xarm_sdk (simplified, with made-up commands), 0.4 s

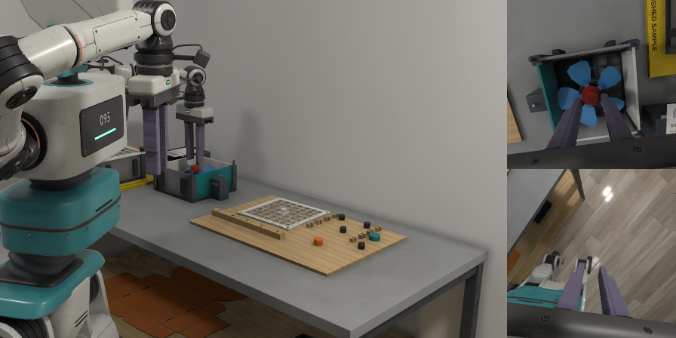R 330 -174 1189, 0 0 -100, 0 -100 0, 26. L 112 717 961, 0 0 -100, -85 52 0, 36. Base. Camera 761 -1284 1521, -21 94 -27, 97 23 2
right.set_servo_cartesian([329.5, -174.3, 1189.4, 179.9, 0.0, -0.1])
right.set_gripper_position(172)
left.set_servo_cartesian([112.2, 716.6, 961.2, -179.9, 0.3, -121.4])
left.set_gripper_position(238)
base.move(0.0, 0.0, 0.0)

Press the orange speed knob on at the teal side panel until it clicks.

right.set_servo_cartesian([329.7, -174.4, 1189.3, 179.9, 0.0, -0.1])
left.set_servo_cartesian([166.7, 670.9, 987.1, -179.9, 0.3, -121.9])
base.move(-0.3, 0.0, 0.0)
